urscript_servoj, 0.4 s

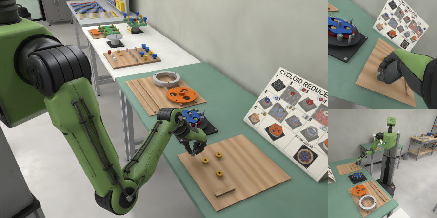R joints -4 23 118 -82 39, 448 -305 905, 2 -1 -100, 86 -51 2, 7, tips 15 36 124, 24 58 125, 6 58 125, -10 41 58. Torso joints 790. Base. Camera -163 -653 1570, 64 52 -56, 64 -77 2
servoj([-0.0704, 0.4047, 2.0557, -1.4331, 0.6812])
rq_move(237)
set_thumb([0.015, 0.036, 0.124])
set_index([0.024, 0.058, 0.125])
set_middle([0.006, 0.058, 0.125])
set_ring([-0.010, 0.041, 0.058])
set_torso([0.790])
set_base([0.000, 0.000, 0.0000])

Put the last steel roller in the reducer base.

servoj([0.1901, 0.2300, 1.8631, -1.4317, 0.3976])
rq_move(255)
set_thumb([0.016, 0.046, 0.121])
set_index([0.023, 0.052, 0.123])
set_middle([0.006, 0.052, 0.122])
set_ring([-0.010, 0.043, 0.056])
set_base([0.000, 0.000, 0.0005])
